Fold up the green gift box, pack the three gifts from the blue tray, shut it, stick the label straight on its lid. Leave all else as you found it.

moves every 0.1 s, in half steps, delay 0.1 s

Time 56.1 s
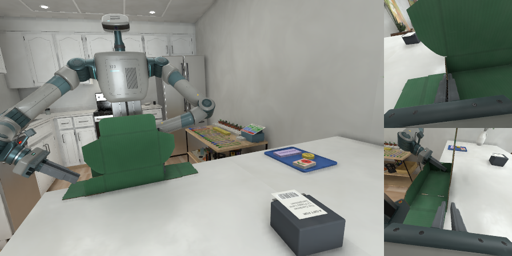C512 R387582418574562526530504405014e292531472 L460595452527550418405500469002e516538543

R562542475478500536500
R573542507480500530500
R571538527481502524500
R541526542482502514500
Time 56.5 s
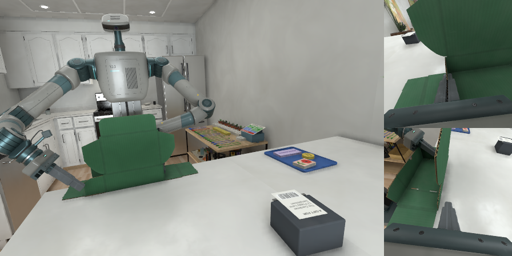C512 R395588412561577519531500405000e302530466 L460595452527550418405500469002e516538543

R507514552478502505500 L499498504500500500500
R480506561470500496500e416510544 L499498502
R473500569459500489500
R486498577447500482500
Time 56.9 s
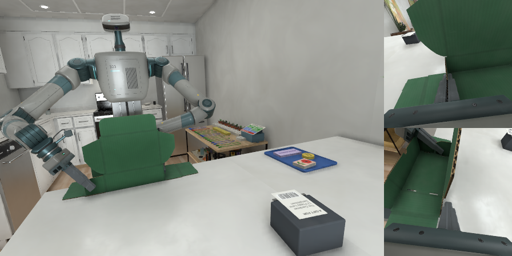C512 R399592418557582510530491405000e298532469 L460595452527550418405500469002e516538543

R505496584438500477500
R531496585438498477500
R556494579444498479500
R578492556459498483500
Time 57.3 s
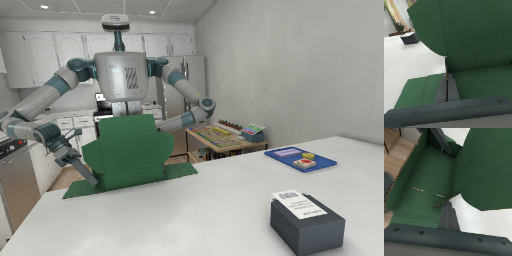C512 R398592429563576486528461412000e282535482 L460595452525550417404500471002e516538543

R589494530474498489500 L502498501
R586494502
R574498487
R550498484
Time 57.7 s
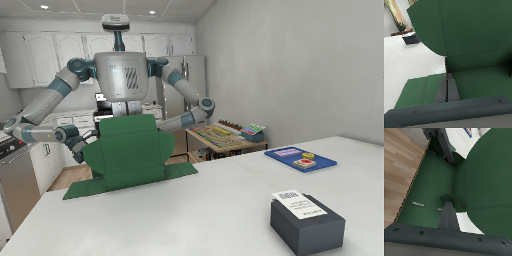C512 R410592435568568473525444421000e286544487 L460595452527550418405500469002e516538543

R525492492500500500500
R499458510506500502500
R478424529512500503500
R454400550521500508500
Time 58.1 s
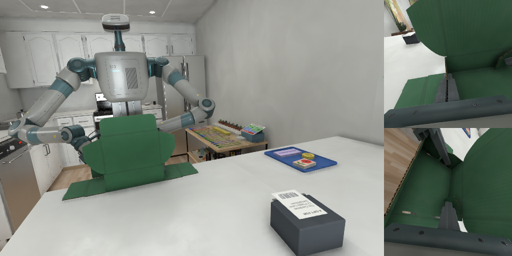C512 R416591434569568473525444421000e291545485 L460595452527550418405500468002e515539543

R433402573530500510500
R405430601543500516500
R381462628557498519500
R365484644565498521500e406430519
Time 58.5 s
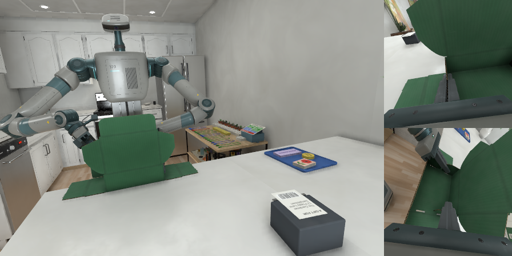C512 R408577442566573482527455415000e284537482 L460595452527550418405500469002e515538543

R362494646567498522500
R396496613551498518500
hold
R475498533
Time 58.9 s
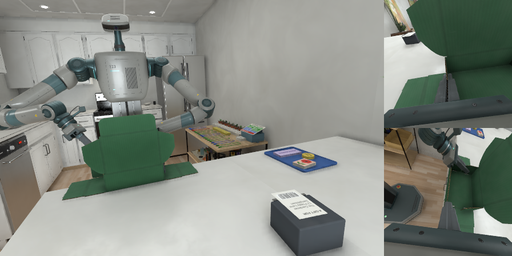C512 R388575463558581507530487405000e269526486 L460595452527550418405500469002e515538543

hold
hold
R499498504502500501500
hold
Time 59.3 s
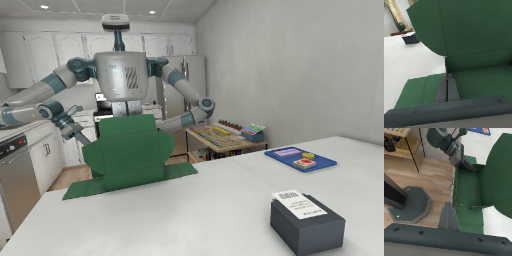C512 R385575467556582513531494405000e268525486 L460595452527550418405500469002e515538543

hold
R493532517506500502500
R491566527512500503500
R499600529512500503500
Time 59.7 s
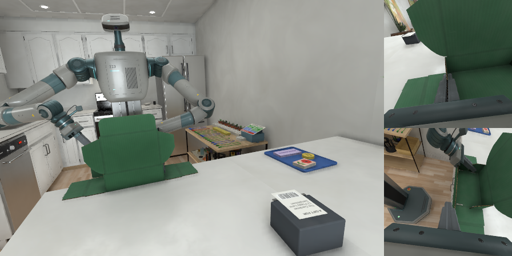C512 R385576467556582513530495405000e268525486 L460595452527550418405500469002e515538543

R509608515
R511584482
R507550450
R510520422
